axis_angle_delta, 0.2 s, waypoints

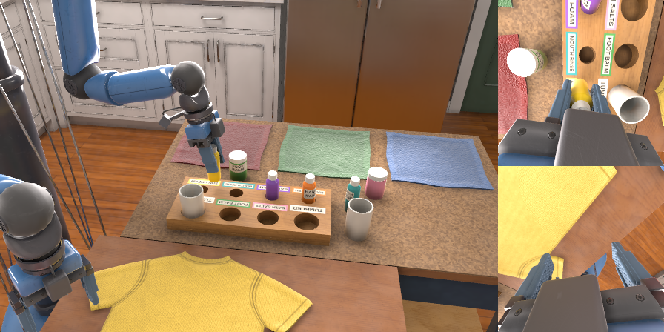R 533 -123 908, 0 0 -100, 0 -100 0, 94. L 361 340 910, 20 12 -97, 50 -86 0, 31. Base. Camera 1111 -221 1541, -61 55 -57, 67 74 -1

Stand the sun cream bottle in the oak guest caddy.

right position: 0.0 0.0 0.0
left position: -1.6 -3.2 -2.2; rotation: -0.50 0.72 -0.48 0.6; gripper: 2.9
base: 0.0 0.0 0.0
